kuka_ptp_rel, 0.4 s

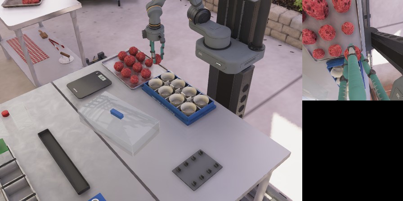R joints 94 -76 16 133 -9 37 34, 302 -234 102, 0 0 -100, -87 -50 0, 48. Torso joints 784. Base. Camera 1223 944 1092, -44 -60 -66, -78 62 -5

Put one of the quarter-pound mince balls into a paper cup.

PTP_REL {A1 -3.14, A2 -3.14, A3 -1.40, A4 1.71, A5 0.06, A6 -0.37, A7 6.41}
GRIP(47.6)
SET_base({forward 0.1, left -0.3, turn_left 0.00})
